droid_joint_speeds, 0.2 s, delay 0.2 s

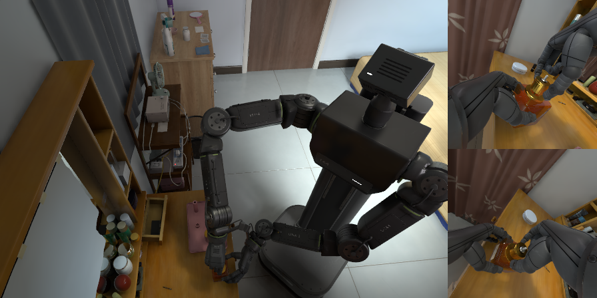R joints 96 37 -130 93 69 -21 35, 559 -139 844, -2 -2 -100, 78 63 -3, 24, tips 12 14 104, 12 64 105, 5 37 61, -8 35 53, -18 33 49. L joints 29 -7 -70 63 -49 -64 166, 549 -132 795, 72 -57 -41, -62 -78 -1, 52, tips 13 -10 105, 18 -75 107, 4 -74 106, -10 -75 102, -23 -72 92. Torso joints 728. Base. Camera 771 92 1805, -47 -46 -75, -70 72 0

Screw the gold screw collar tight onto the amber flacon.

[-0.56, 0.03, 0.95, -0.51, 0.84, -0.98, -2.04, 0.70, 0.000, 0.000, 0.000, 0.000, 0.000, 0.000, 0.000, 0.000, 0.000, 0.000, -0.005, 0.003, 0.000, 0.000, 0.000, 0.00, 0.02, 0.01, 0.06, 0.02, -0.02, -0.04, 0.54, 0.000, 0.000, 0.000, 0.000, 0.000, 0.000, 0.000, 0.000, 0.000, 0.000, 0.000, 0.000, 0.000, 0.000, 0.000, -0.011, 0.000, 0.000, 0.00]
